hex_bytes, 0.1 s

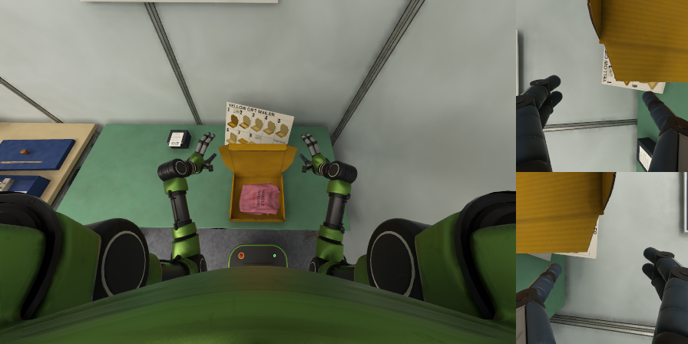R 211 648 474, -41 17 90, -7 -99 15, 109, tips 0 -64 146, 12 62 147, -12 63 147. L -213 649 479, 43 18 89, -7 98 -16, 109, tips 0 64 146, 12 -62 147, -12 -62 147. Base. Head 0 62. Camera 993, 0 88 47, 100 0 0

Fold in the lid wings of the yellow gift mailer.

7F880580F8008008002298008008008008008008008008007FA7FC809800800800229800800800800800800800800800800800800800800
